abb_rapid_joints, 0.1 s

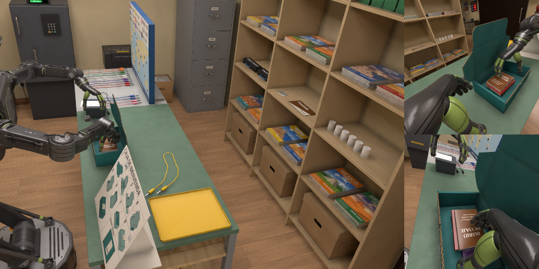R joints 85 37 -97 90 104 -43 -1, 496 -44 920, -24 17 -96, 61 79 -2, 81, tips 15 -1 125, 21 94 126, 4 94 125, -13 95 122, -27 95 107. L joints 61 71 -61 109 102 -47 11, 468 211 1004, -11 -48 -87, -90 42 -12, 80, tips 15 1 124, 21 -94 126, 4 -95 125, -13 -94 122, -28 -96 107. Torso joints 427. Base. Camera 372 -1543 1899, 34 78 -52, 93 -36 7
T_ROB_R: MoveAbsJ [84.9,36.5,-97.3,90.4,103.9,-43.4,-1.3], vmax, fine, tool0;
T_ROB_R: g_MoveTo 80.6;
T_ROB_R: Set_thumb [15.0,-1.2,124.6];
T_ROB_R: Set_index [21.3,94.3,125.5];
T_ROB_R: Set_middle [3.7,94.4,125.1];
T_ROB_R: Set_ring [-12.8,95.2,121.8];
T_ROB_R: Set_little [-27.3,95.0,107.0];
T_ROB_L: MoveAbsJ [61.2,70.8,-60.8,109.2,102.1,-46.8,11.3], vmax, fine, tool0;
T_ROB_L: g_MoveTo 80.3;
T_ROB_L: Set_thumb [15.1,0.9,124.2];
T_ROB_L: Set_index [20.8,-94.2,125.6];
T_ROB_L: Set_middle [3.6,-94.6,125.0];
T_ROB_L: Set_ring [-12.7,-94.4,121.9];
T_ROB_L: Set_little [-27.6,-95.7,106.7];
Set_torso [426.8];
Set_base [0.0,0.0,0.0];

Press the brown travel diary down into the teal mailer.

T_ROB_R: MoveAbsJ [84.3,35.4,-95.7,87.0,108.4,-47.7,-3.4], vmax, fine, tool0;
T_ROB_R: g_MoveTo 80.2;
T_ROB_R: Set_index [21.4,94.4,125.5];
T_ROB_R: Set_ring [-12.8,95.6,121.8];
T_ROB_R: Set_little [-27.3,95.4,107.1];
T_ROB_L: MoveAbsJ [60.7,71.8,-61.1,110.0,99.7,-44.1,19.3], vmax, fine, tool0;
T_ROB_L: g_MoveTo 80.2;
T_ROB_L: Set_thumb [15.1,0.9,124.9];
T_ROB_L: Set_index [20.8,-93.7,124.8];
T_ROB_L: Set_middle [3.6,-94.4,124.9];
T_ROB_L: Set_ring [-12.6,-94.6,121.9];
T_ROB_L: Set_little [-27.6,-95.8,106.7];
Set_base [0.1,-0.1,0.0];
